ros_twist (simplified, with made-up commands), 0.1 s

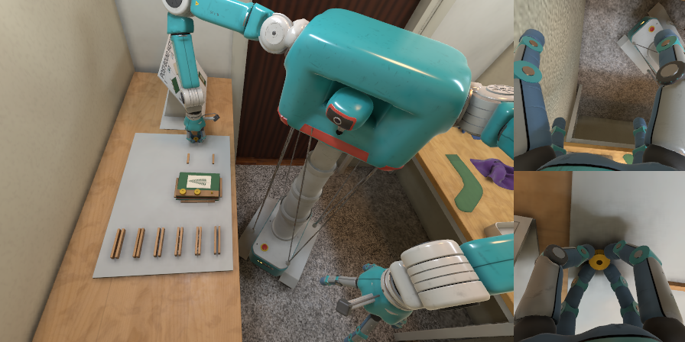R 155 -513 22, 1 -1 -100, 100 -1 1, 19, tips 0 -16 123, 16 0 123, 0 16 123, -16 0 123. L 518 180 298, 0 0 -100, 0 -100 0, 126, tips 0 73 123, 73 0 123, 0 -73 123, -73 0 123. Base. Camera 714 -18 793, -57 -20 -79, -48 87 13

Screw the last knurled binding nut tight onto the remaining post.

right_twist: {linear: {x: 0.000, y: 0.000, z: 0.000}, angular: {x: 0.00, y: 0.00, z: 0.00}}
right_gripper: {position: 0.002}
right_thumb: {thumb_x: 0.000, thumb_y: 0.023, thumb_z: -0.011}
right_index: {index_x: -0.032, index_y: 0.000, index_z: -0.015}
right_middle: {middle_x: 0.000, middle_y: -0.026, middle_z: -0.017}
right_ring: {ring_x: 0.029, ring_y: 0.000, ring_z: -0.016}
left_twist: {linear: {x: 0.000, y: 0.000, z: 0.000}, angular: {x: 0.00, y: 0.00, z: 0.00}}
left_gripper: {position: 0.126}
left_thumb: {thumb_x: 0.000, thumb_y: 0.000, thumb_z: 0.000}
left_index: {index_x: 0.000, index_y: 0.000, index_z: 0.000}
left_middle: {middle_x: 0.000, middle_y: 0.000, middle_z: 0.000}
left_ring: {ring_x: 0.000, ring_y: 0.000, ring_z: 0.000}
cmd_vel: {linear: {x: 0.000, y: 0.000}, angular: {z: 0.00}}
